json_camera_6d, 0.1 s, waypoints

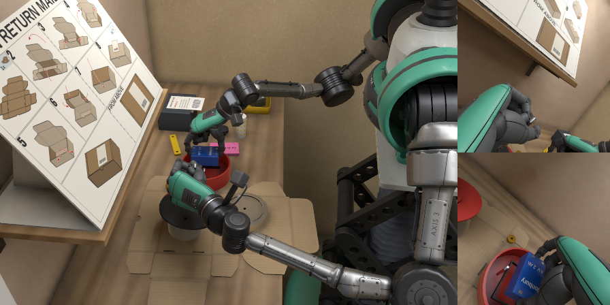R -66 -2 1198, -2 78 63, -100 -3 2, 48, tips 15 4 124, 15 88 124, 6 45 63, -10 43 56, -22 42 50. L -87 21 957, -1 -48 88, 97 22 13, 0, tips 9 -38 125, 20 -38 72, 6 -37 71, -9 -37 59, -22 -38 55. Base. Camera 839, 0 -78 -62
{"right": {"position": [-0.066, -0.002, 1.198], "rotation": [-0.035, 0.628, -0.778, -0.999, -0.035, 0.017], "gripper": 0.048, "thumb": [0.015, 0.004, 0.124], "index": [0.015, 0.088, 0.124], "middle": [0.006, 0.045, 0.063], "ring": [-0.010, 0.043, 0.056], "little": [-0.022, 0.042, 0.050]}, "left": {"position": [-0.087, 0.021, 0.957], "rotation": [0.253, -0.851, -0.460, 0.967, 0.216, 0.131], "gripper": 0.000, "thumb": [0.009, -0.038, 0.125], "index": [0.020, -0.038, 0.072], "middle": [0.006, -0.037, 0.071], "ring": [-0.009, -0.037, 0.059], "little": [-0.022, -0.038, 0.055]}, "base": [0.000, 0.000, 0.000]}

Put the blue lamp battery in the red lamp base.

{"right": {"position": [-0.067, 0.018, 1.214], "rotation": [-0.042, 0.626, -0.778, -0.999, -0.040, 0.022], "gripper": 0.033, "thumb": [0.016, 0.019, 0.124], "index": [0.016, 0.074, 0.125], "middle": [0.006, 0.044, 0.063], "ring": [-0.010, 0.043, 0.056], "little": [-0.022, 0.042, 0.050]}, "left": {"position": [-0.086, 0.021, 0.958], "rotation": [0.253, -0.854, -0.455, 0.967, 0.217, 0.132], "gripper": 0.000, "thumb": [0.009, -0.058, 0.118], "index": [0.020, -0.035, 0.072], "middle": [0.006, -0.033, 0.069], "ring": [-0.009, -0.037, 0.059], "little": [-0.022, -0.038, 0.055]}, "base": [0.000, 0.000, 0.000]}
